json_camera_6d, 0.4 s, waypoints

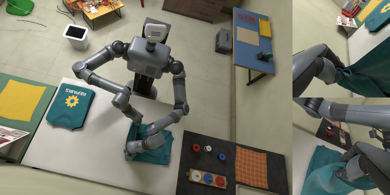R -61 141 1069, -4 42 90, 84 50 -20, 1, tips 15 37 124, 24 55 125, 6 54 126, -13 48 121. L -101 323 989, -32 60 74, 94 10 33, 0, tips 11 -39 123, 24 -48 124, 6 -55 128, -13 -48 121. Base. Camera 1324, 13 -38 -92
{"right": {"position": [-0.061, 0.141, 1.069], "rotation": [0.534, -0.757, 0.377, 0.845, 0.498, -0.197], "gripper": 0.001, "thumb": [0.015, 0.037, 0.124], "index": [0.024, 0.055, 0.125], "middle": [0.006, 0.054, 0.126], "ring": [-0.013, 0.048, 0.121]}, "left": {"position": [-0.101, 0.323, 0.989], "rotation": [-0.127, -0.796, 0.591, 0.939, 0.096, 0.331], "gripper": 0.000, "thumb": [0.011, -0.039, 0.123], "index": [0.024, -0.048, 0.124], "middle": [0.006, -0.055, 0.128], "ring": [-0.013, -0.048, 0.121]}, "base": [0.000, 0.000, 0.000]}

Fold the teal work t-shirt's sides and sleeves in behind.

{"right": {"position": [-0.048, 0.143, 1.069], "rotation": [0.514, -0.769, 0.380, 0.857, 0.480, -0.188], "gripper": 0.000, "thumb": [0.023, 0.080, 0.099], "index": [0.022, 0.029, 0.112], "middle": [0.006, 0.038, 0.118], "ring": [-0.013, 0.048, 0.121]}, "left": {"position": [-0.085, 0.326, 0.991], "rotation": [-0.153, -0.795, 0.587, 0.937, 0.072, 0.341], "gripper": 0.000, "thumb": [0.023, -0.078, 0.100], "index": [0.022, -0.026, 0.112], "middle": [0.006, -0.035, 0.117], "ring": [-0.013, -0.048, 0.121]}, "base": [0.000, 0.000, -0.043]}
